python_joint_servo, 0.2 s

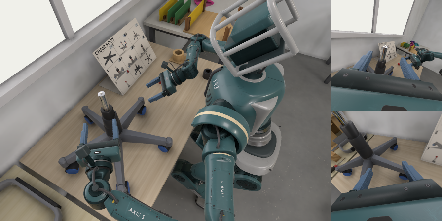R joints 72 24 -81 133 23 -80 -111, 404 57 246, 69 51 -52, 60 -80 0, 83. L joints 74 113 -72 111 4 53 -88, 381 384 419, 62 -79 -3, -79 -62 0, 78. Torso joints 229. Base. Camera 39 607 955, 28 -54 -79, -89 -46 0
right.servo_j([1.248, 0.416, -1.419, 2.323, 0.409, -1.395, -1.938])
right.gripper.move(0.083)
left.servo_j([1.295, 1.969, -1.259, 1.932, 0.071, 0.927, -1.532])
left.gripper.move(0.078)
torso.move(0.229)
base.move(0.000, 0.000, 0.000)

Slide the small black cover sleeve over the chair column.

right.servo_j([1.214, 0.561, -1.423, 2.384, 0.380, -1.400, -1.905])
left.servo_j([1.294, 1.969, -1.258, 1.932, 0.070, 0.926, -1.531])
